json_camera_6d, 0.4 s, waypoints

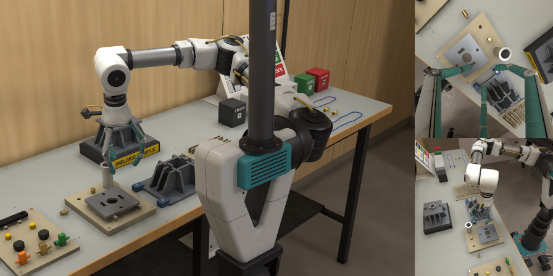R -250 72 1517, -2 83 56, 40 -50 76, 64, tips 0 -39 200, 33 19 199, -33 19 199. Base. Camera 868, 2 -90 -44
{"arm": {"position": [-0.250, 0.072, 1.517], "rotation": [-0.914, -0.244, 0.323, 0.405, -0.502, 0.764], "gripper": 0.064, "thumb": [0.000, -0.039, 0.200], "index": [0.033, 0.019, 0.199], "middle": [-0.033, 0.019, 0.199]}, "base": [0.000, 0.000, 0.000]}

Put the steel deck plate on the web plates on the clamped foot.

{"arm": {"position": [-0.270, 0.137, 1.541], "rotation": [-0.998, -0.040, 0.041, 0.058, -0.650, 0.758], "gripper": 0.065, "thumb": [0.000, -0.039, 0.199], "index": [0.033, 0.019, 0.200], "middle": [-0.033, 0.019, 0.200]}, "base": [0.000, 0.000, 0.000]}
